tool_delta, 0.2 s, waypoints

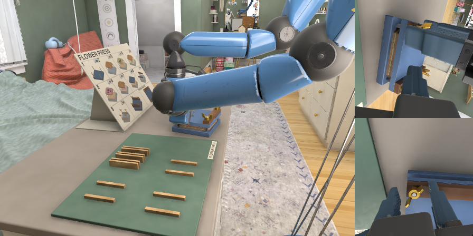R -9 292 823, 0 100 0, 16 0 99, 46. L 33 275 767, 27 48 84, 15 -88 45, 0. Base. Camera 362, -1 36 93, 100 2 0

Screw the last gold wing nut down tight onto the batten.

R500500500500500407500 L500500499500500500501 B500501500
